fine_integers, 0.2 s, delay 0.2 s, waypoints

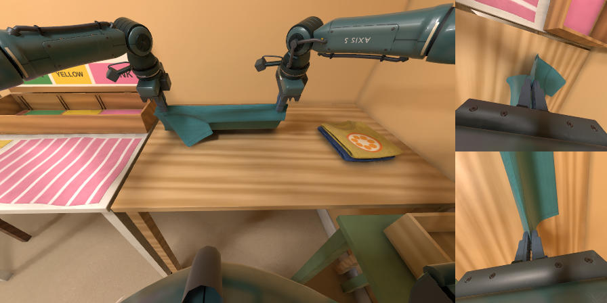R 607 -227 147, 32 -3 -95, 94 -8 32, 5. L 639 147 147, 33 -2 -94, 94 -7 33, 5. Base. Head -6 41. Camera 113 -8 401, 75 -7 -66, -10 -100 0
60665,-22717,14712,21183,19527,3194,495,63858,14670,14696,21146,19543,3310,476,0,0,0,-995,7214

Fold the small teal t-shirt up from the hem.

62456,-22896,16912,20909,19276,3578,669,65669,14691,16896,20925,19342,3616,609,-26,-1,0,-1069,7336
